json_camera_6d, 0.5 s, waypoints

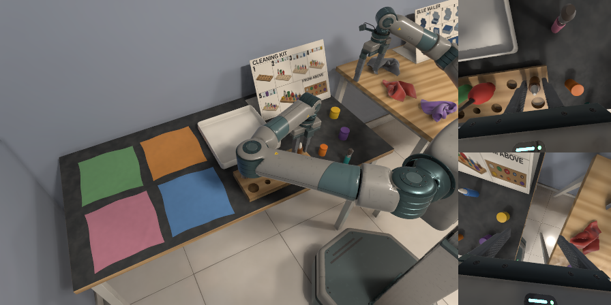R 647 -374 1389, 4 67 75, 83 -44 35, 128. L 305 -8 1282, 4 67 74, 90 -34 26, 41. Base. Camera 1810, -4 -66 -75
{"right": {"position": [0.647, -0.374, 1.389], "rotation": [-0.562, -0.603, 0.566, 0.826, -0.439, 0.353], "gripper": 0.128}, "left": {"position": [0.305, -0.008, 1.282], "rotation": [-0.427, -0.663, 0.614, 0.903, -0.341, 0.260], "gripper": 0.041}, "base": [0.000, 0.000, 0.000]}

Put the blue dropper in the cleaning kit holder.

{"right": {"position": [0.648, -0.374, 1.389], "rotation": [-0.562, -0.604, 0.565, 0.826, -0.439, 0.352], "gripper": 0.128}, "left": {"position": [0.304, -0.033, 1.254], "rotation": [-0.427, -0.664, 0.614, 0.903, -0.340, 0.261], "gripper": 0.041}, "base": [0.000, 0.000, 0.000]}
